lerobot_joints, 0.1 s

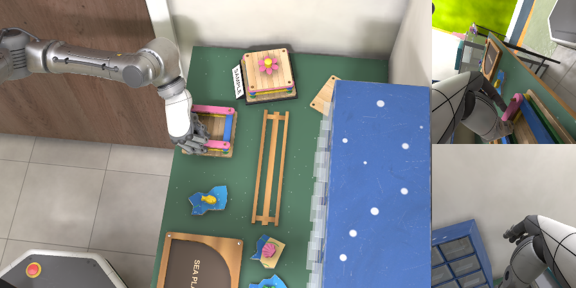R joints 68 59 -43 136 -144 90 -51, 580 -91 397, 53 58 -63, 81 -56 17, 104, tips 9 -10 133, 25 112 135, 7 113 135, -11 113 131. L joints -12 49 7 119 83 -66 -94, 471 416 43, 56 -1 -83, 4 100 1, 9, tips 16 -34 134, 17 -69 135, 7 -49 68, -11 -47 60. Torso joints 708. Base. Camera 649 -185 1348, -10 41 -90, 99 9 -7
{"right_j1.pos": 68.3, "right_j2.pos": 59.2, "right_j3.pos": -43.4, "right_j4.pos": 135.9, "right_j5.pos": -144.1, "right_j6.pos": 90.0, "right_j7.pos": -51.3, "right_grip.pos": 100, "right_thumb_x.pos": 8.8, "right_thumb_y.pos": -9.9, "right_thumb_z.pos": 133.1, "right_index_x.pos": 24.9, "right_index_y.pos": 112.2, "right_index_z.pos": 134.9, "right_middle_x.pos": 6.5, "right_middle_y.pos": 112.7, "right_middle_z.pos": 135.3, "right_ring_x.pos": -11.4, "right_ring_y.pos": 113.1, "right_ring_z.pos": 131.3, "left_j1.pos": -12.2, "left_j2.pos": 48.9, "left_j3.pos": 6.7, "left_j4.pos": 119.0, "left_j5.pos": 83.3, "left_j6.pos": -65.7, "left_j7.pos": -93.8, "left_grip.pos": 9, "left_thumb_x.pos": 15.8, "left_thumb_y.pos": -33.8, "left_thumb_z.pos": 134.1, "left_index_x.pos": 16.8, "left_index_y.pos": -69.5, "left_index_z.pos": 135.0, "left_middle_x.pos": 7.3, "left_middle_y.pos": -48.9, "left_middle_z.pos": 67.6, "left_ring_x.pos": -11.5, "left_ring_y.pos": -46.6, "left_ring_z.pos": 60.5, "t1.pos": 707.9, "forward.pos": 0.0, "left.pos": 0.0, "turn_left.pos": 0.0}

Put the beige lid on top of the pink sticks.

{"right_j1.pos": 68.3, "right_j2.pos": 59.2, "right_j3.pos": -43.4, "right_j4.pos": 135.9, "right_j5.pos": -144.1, "right_j6.pos": 90.0, "right_j7.pos": -51.3, "right_grip.pos": 100, "right_thumb_x.pos": 8.8, "right_thumb_y.pos": -9.9, "right_thumb_z.pos": 133.1, "right_index_x.pos": 24.9, "right_index_y.pos": 112.2, "right_index_z.pos": 134.9, "right_middle_x.pos": 6.5, "right_middle_y.pos": 112.7, "right_middle_z.pos": 135.4, "right_ring_x.pos": -11.4, "right_ring_y.pos": 113.1, "right_ring_z.pos": 131.4, "left_j1.pos": -12.2, "left_j2.pos": 48.9, "left_j3.pos": 6.7, "left_j4.pos": 119.0, "left_j5.pos": 83.3, "left_j6.pos": -65.7, "left_j7.pos": -93.8, "left_grip.pos": 11, "left_thumb_x.pos": 15.0, "left_thumb_y.pos": -31.0, "left_thumb_z.pos": 134.1, "left_index_x.pos": 16.8, "left_index_y.pos": -70.2, "left_index_z.pos": 135.0, "left_middle_x.pos": 7.3, "left_middle_y.pos": -46.9, "left_middle_z.pos": 75.6, "left_ring_x.pos": -11.5, "left_ring_y.pos": -45.6, "left_ring_z.pos": 66.5, "t1.pos": 707.9, "forward.pos": 0.0, "left.pos": 0.0, "turn_left.pos": 0.0}
